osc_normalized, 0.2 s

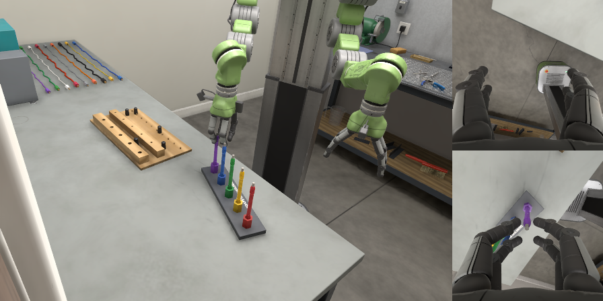R 545 0 149, 0 0 -100, -99 -14 0, 19, tips 19 -18 146, 18 17 146, -18 18 146, -18 -18 146. L 452 377 178, 0 0 -100, 0 -100 0, 126, tips 18 74 147, 18 -74 147, -18 -74 147, -18 74 147. Base. Camera 1311 424 670, -74 -39 -54, -51 86 8

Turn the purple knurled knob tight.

[-0.041, -0.021, -0.004, 0.000, 0.005, 0.700, 0.69, 0.000, 0.000, 0.000, 0.000, 0.000, 0.000, 0.000, 0.000, 0.000, 0.000, 0.000, 0.000, 0.000, 0.000, 0.000, 0.000, 0.000, 0.000, -1.00, 0.000, 0.000, 0.000, 0.000, 0.000, 0.000, 0.000, 0.000, 0.000, 0.000, 0.000, 0.000, 0.000, 0.000, 0.000]
